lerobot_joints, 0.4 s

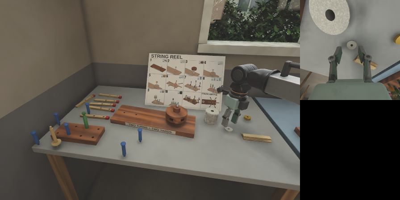R joints 56 87 111 185 0 -87 0, 468 -631 46, 0 0 -100, -84 -55 0, 47. Torso joints 558. Base. Camera 738 11 494, 13 -86 -49, -99 -15 0
{"j1.pos": 56.5, "j2.pos": 87.4, "j3.pos": 111.3, "j4.pos": 185.1, "j5.pos": 0.0, "j6.pos": -87.2, "j7.pos": 0.3, "grip.pos": 49, "t1.pos": 557.7, "forward.pos": 0.0, "left.pos": 0.0, "turn_left.pos": 0.0}

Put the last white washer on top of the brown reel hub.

{"j1.pos": 56.8, "j2.pos": 87.1, "j3.pos": 110.6, "j4.pos": 184.2, "j5.pos": -0.1, "j6.pos": -86.9, "j7.pos": -0.1, "grip.pos": 49, "t1.pos": 557.7, "forward.pos": 0.0, "left.pos": 0.0, "turn_left.pos": 0.0}
